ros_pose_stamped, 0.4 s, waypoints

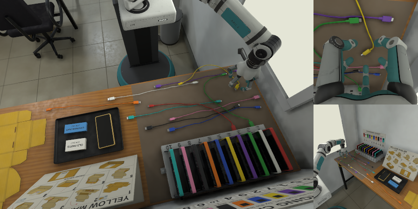R 637 435 876, -3 5 -100, 78 62 1, 74, tips 0 -45 147, 43 -14 146, 26 36 147, -26 37 147, -42 -14 147. Base. Camera 981 -56 1599, -38 6 -92, 20 98 -2
pose: {position: {x: 0.6365, y: 0.4347, z: 0.8760}, orientation: {x: -0.434, y: -0.900, z: -0.017, w: 0.026}}
gripper: {position: 0.0736}
thumb: {thumb_x: 0.0000, thumb_y: -0.0447, thumb_z: 0.1465}
index: {index_x: 0.0428, index_y: -0.0139, index_z: 0.1465}
middle: {middle_x: 0.0263, middle_y: 0.0363, middle_z: 0.1466}
ring: {ring_x: -0.0261, ring_y: 0.0365, ring_z: 0.1470}
little: {little_x: -0.0425, little_y: -0.0137, little_z: 0.1468}
base: {forward: 0.0000, left: 0.0000, turn_left: 0.000}

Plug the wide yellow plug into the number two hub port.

pose: {position: {x: 0.6374, y: 0.4373, z: 0.8760}, orientation: {x: -0.095, y: -0.995, z: -0.030, w: 0.031}}
gripper: {position: 0.0737}
thumb: {thumb_x: 0.0000, thumb_y: -0.0443, thumb_z: 0.1461}
index: {index_x: 0.0433, index_y: -0.0143, index_z: 0.1462}
middle: {middle_x: 0.0264, middle_y: 0.0363, middle_z: 0.1465}
ring: {ring_x: -0.0268, ring_y: 0.0367, ring_z: 0.1464}
little: {little_x: -0.0432, little_y: -0.0136, little_z: 0.1466}
base: {forward: -0.0001, left: 0.0000, turn_left: 0.000}
